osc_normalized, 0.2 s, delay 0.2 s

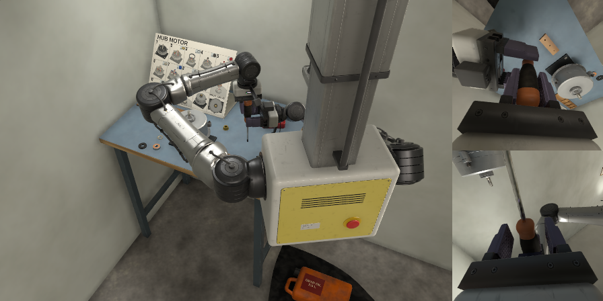R 450 140 1008, -2 100 0, -100 -2 0, 56. L 451 142 1047, 0 0 -100, -2 100 0, 29. Base. Camera -666 279 1922, 72 -3 -69, -9 -100 -4

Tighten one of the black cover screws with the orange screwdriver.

[0.004, -0.083, 0.000, 0.000, 0.000, 0.000, -0.19, 0.000, 0.000, 0.000, 0.000, 0.000, 0.000, 0.48, 0.000, 0.000, 0.000]
